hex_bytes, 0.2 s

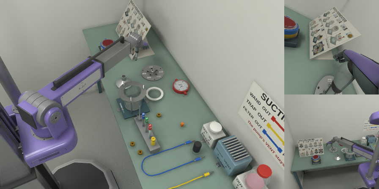R -16 1076 1327, 0 100 1, 33 -1 94, 93, tips 15 -17 118, 21 110 115, 4 112 119, -13 113 116, -28 108 94. Base. Camera 2017, 0 75 66, 100 0 0

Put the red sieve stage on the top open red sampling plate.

5CF76D8797FF7F983F000800800800800800800800800800800800800800800800800800800
